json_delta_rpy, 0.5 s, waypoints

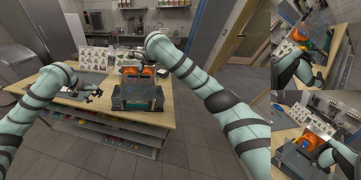R 585 0 308, 0 26 -97, 100 -1 0, 12, tips 13 27 105, 17 51 105, 4 52 105. L 489 228 209, -8 3 -100, -81 58 8, 18, tips 14 -18 91, 14 -61 91, 6 -37 62. Base. Camera 157 4 550, 78 3 -63, 3 -100 0

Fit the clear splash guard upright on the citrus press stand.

{"right": {"position": {"x": 0.7, "y": 1.8, "z": -28.1}, "rotation": {"roll": -0.5, "pitch": 0.0, "yaw": -0.5}, "grip": 0.00, "thumb": {"thumb_x": 0.5, "thumb_y": 10.0, "thumb_z": -3.0}, "index": {"index_x": -0.6, "index_y": -7.6, "index_z": -2.1}, "middle": {"middle_x": 0.1, "middle_y": -3.1, "middle_z": -1.0}}, "left": {"position": {"x": -0.1, "y": -0.2, "z": 0.1}, "thumb": {"thumb_x": 0.0, "thumb_y": -0.1, "thumb_z": -0.1}, "index": {"index_x": 0.0, "index_y": -0.1, "index_z": 0.0}, "middle": {"middle_x": 0.0, "middle_y": 0.0, "middle_z": 0.1}}, "base": {"forward": 0.0, "left": 0.1, "turn_left": 0.0}}
